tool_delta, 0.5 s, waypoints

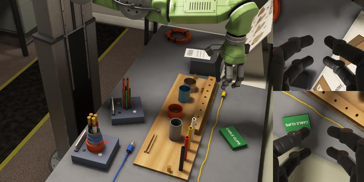R 299 627 872, 0 100 -1, -19 0 98, 25, tips 18 -20 147, 18 21 147, -18 20 147, -18 -21 147. L 403 673 1495, -1 100 -1, 100 1 3, 15, tips 18 16 147, 18 -15 147, -18 -15 147, -18 15 147. Base. Camera 1626, 0 61 79, 100 0 0

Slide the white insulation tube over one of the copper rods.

R510494498499499500501t500500500i500500500m500500500r500500500 L493491493499501500501t500501499i500500500m500500500r500500500 B475396500
